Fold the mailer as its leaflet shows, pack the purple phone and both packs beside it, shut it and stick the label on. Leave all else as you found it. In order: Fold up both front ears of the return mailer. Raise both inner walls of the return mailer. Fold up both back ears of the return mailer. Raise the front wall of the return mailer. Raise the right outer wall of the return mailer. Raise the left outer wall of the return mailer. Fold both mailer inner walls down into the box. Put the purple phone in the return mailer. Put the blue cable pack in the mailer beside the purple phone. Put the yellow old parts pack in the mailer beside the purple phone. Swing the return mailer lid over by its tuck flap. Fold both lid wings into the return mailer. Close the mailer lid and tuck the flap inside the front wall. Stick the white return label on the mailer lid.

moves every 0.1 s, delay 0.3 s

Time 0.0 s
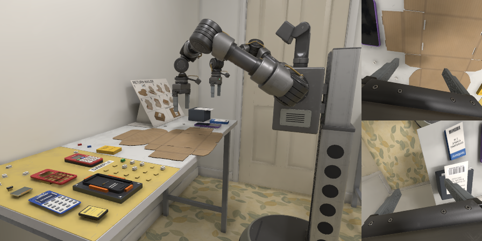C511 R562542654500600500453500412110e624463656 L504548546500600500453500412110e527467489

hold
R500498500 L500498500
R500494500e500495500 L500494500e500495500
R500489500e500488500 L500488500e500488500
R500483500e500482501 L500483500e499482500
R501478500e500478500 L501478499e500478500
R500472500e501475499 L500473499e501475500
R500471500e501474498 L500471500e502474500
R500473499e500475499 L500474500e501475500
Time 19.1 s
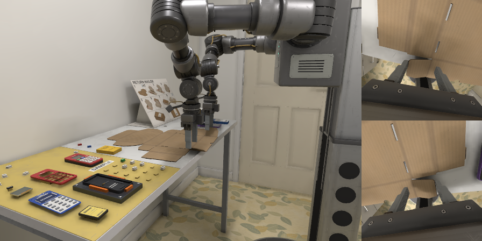C511 R538570537498600495534505594067e549465590 L513570471502600505534495594068e495465421

R491491477495500501500 L508491524505501498500
R491496477492500502475 L508496523508501497475
R492502479488500504500e505508511 L507503521512500496500
R493508481485500505478e510517521 L506508519514500495478
R494514484484500505500 L506514516515500494500
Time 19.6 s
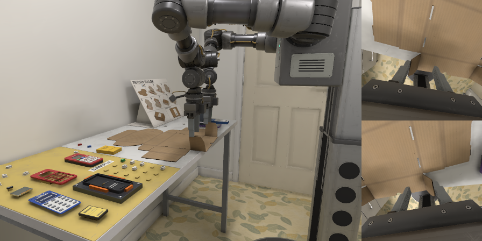C511 R535561529497600494534507594057e546459583 L517561480502600506534494594057e496458428

R494518484485500505500 L506518516515500494500
R494522485486500505500 L505522515515500495500
R494522484487500505500 L505522515514500495500
R496522489489500505500 L504523510511500496500
R498520495491500504500 L502520506508500497500
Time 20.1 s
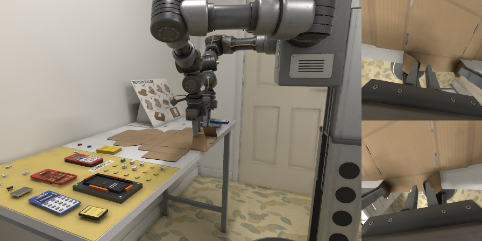C511 R532563520491596475533526591020e550467591 L520563488509597524533474591020e495467420

R499513499 L500513502505500499500
R501504501499500500507 L500503500502500500506
R502490505504500498500 L498491495497500501500
R505480512508500497525 L495480488491500503524
R508472524515500495500e488455489 L490472476485500506500e495456517
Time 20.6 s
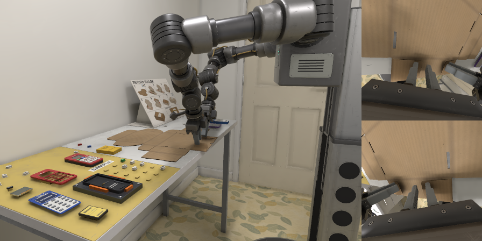C511 R529573515484589458531545584020e556482597 L522573493515590542531456584020e496481411

R510473535520500493510e486449484 L485472467480500507511e497467512
R498482541521500492500 L474482470480500507500e499458521
R484494541517500493512 L462495478483500506513
R476506546512500495500 L451506479487501505500
R478512554508499497518 L450512475492501503517
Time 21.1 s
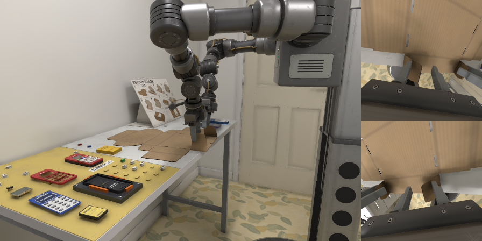C511 R532565523490596473533528590051e552467594 L518565485509596526534472590051e495469415

R486516559505498499500 L451514465496501502500
R493515557502498500513 L457514459498502501512
R498512548501498500500e520509528 L467512463
R499509537e516510521 L476510472e502503486
R499506522501499500500e509508512 L485506485499501501500e500500491
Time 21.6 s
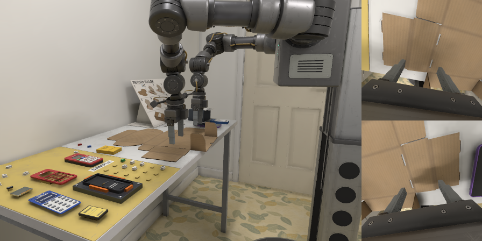C511 R524566544497600492534509594081e553462595 L499566475503600508536491593081e495462417

Le500500498
hold
hold
hold
hold
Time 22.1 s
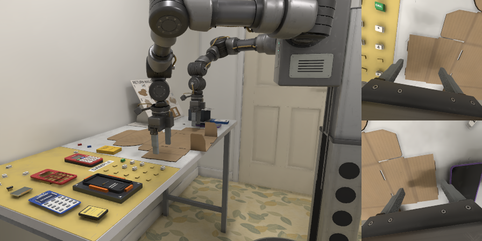C511 R523571563498600493531507595090e559466604 L486571461502600507538493592090e495463409

R500507501 L501507501
R500514501 L501514500
R501518500 L501518499
R500516499 L500516500e501522496
R499511498 L501511502e501517497
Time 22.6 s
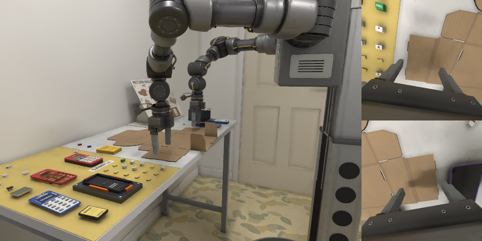C511 R523571563498600493531507595090e559466604 L486571461502600506538493592090e495464409

R499505496 L502505503501499500500
R498502494 L503501505
R498501493 L503501506
R498501493 L502502505
R499501496499499501500 L502501504501501500500
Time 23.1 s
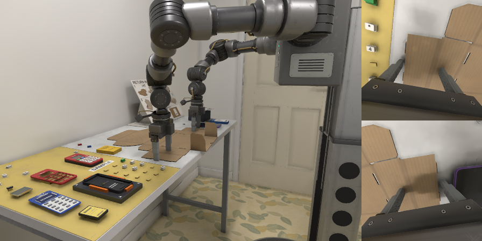C511 R523577563498600494531507595091e558470602 L486577461502600506538494592090e495470409

R501498497500496505500 L503498503503504504500
R502495497502494511500 L503495502505507509500
R501492497505494517500 L503492502507506516500
R500490496506498521500 L503490503509502520500
R497486496502506517500 L501487505510493515500
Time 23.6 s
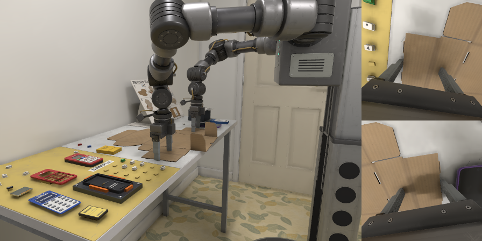C511 R523577561496600496529505595091e557471601 L487577462500600506539495592091e495471410

R494484496497514512500 L497484507510486507500
R492484496493514506500e506492507 L496483507509486500500
R494486497492510503500 L497485506508490497500
R496489497494505502500 L499490504
hold
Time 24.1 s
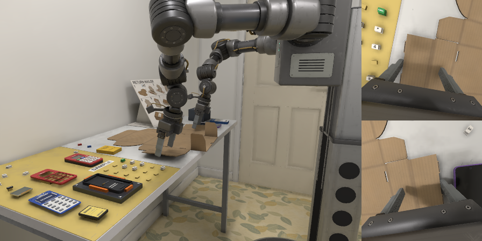C511 R523572561471596503532507595091e561469606 L487572463476596517536493593091e497470401

L501499503502500500500
hold
hold
R499493496496500501500 L502492505504500498500e500493495
R498486493493500502500 L503485508506500497500
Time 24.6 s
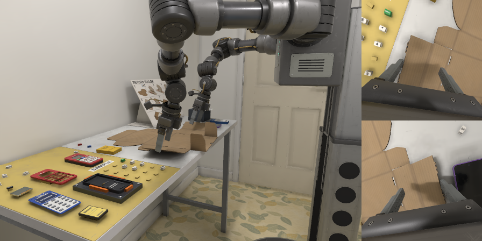C511 R521568561469595500540514591091e563467608 L486568464477595521528486595091e497468397

R497481490492500503500 L504481510507500497500
R496482488493500502500 L505482512507500497500
R495487485495499501500 L506487514505501498500
R495492484498497499500 L506492514501502498500
R495496482500495496500 L507497517497504497500
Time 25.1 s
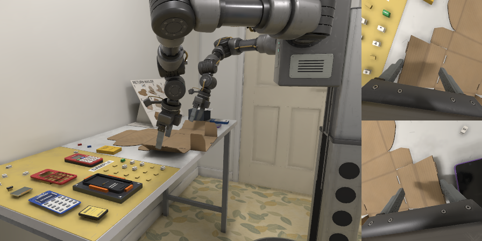C511 R521564559467594494540519590091e566465611 L486564465479594525527481594091e498466395

R494498480502495493500 L508498519494506496500
R493499477503495491500 L510499523493506495500
R492500474502495490500 L511500525492505493500
R491503473501496488500 L510503526491503492500
R491506473500498487500e475499464 L510506526491502491500
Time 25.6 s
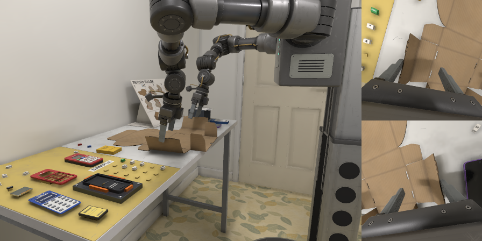C511 R519560552472595491536519591091e562462606 L489560472484595525531481593090e497463401

R491510474499499488500 L510510526493502490500
R492514475498499490500 L509514525496501490500
R493519479498499494500 L508518521
R493521482 L507522518500500497500
R495523487 L505523513
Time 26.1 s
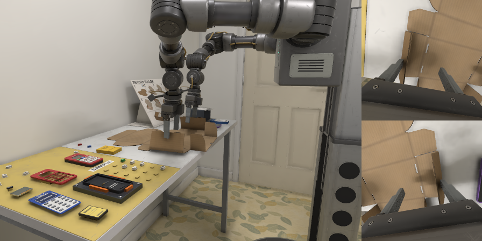C511 R515562540491599492535510593090e549461590 L494562484498599512534490593090e495462422

R497522491 L503522509
R499515495 L502514505
R500506499500500501488 L501506501500500500489
R502495506 L498496495e499494497
R504489512500500500467 L496490488500500500467e498488489
